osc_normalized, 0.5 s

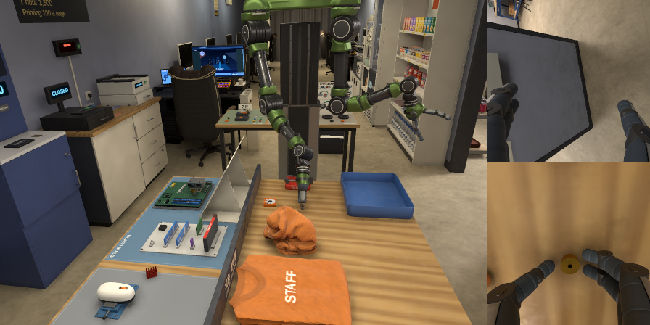R 530 37 838, 0 0 -100, -100 -4 0, 36, tips 0 -27 145, 12 26 146, -12 26 146. L 265 636 1122, 32 71 -62, -25 -57 -78, 126, tips 0 75 145, 12 -74 147, -12 -74 147. Base. Camera 1871 37 1624, -90 -18 -39, -17 98 -5

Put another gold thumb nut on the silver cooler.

[0.000, 0.000, 0.000, 0.000, 0.000, 0.000, 1.00, 0.000, 0.204, -0.075, 0.000, -0.174, -0.049, 0.000, -0.174, -0.050, 0.000, 0.000, 0.000, 0.000, 0.000, 0.000, -1.00, 0.000, 0.000, 0.000, 0.000, 0.000, 0.000, 0.000, 0.000, 0.000, 0.000, 0.000, 0.000]
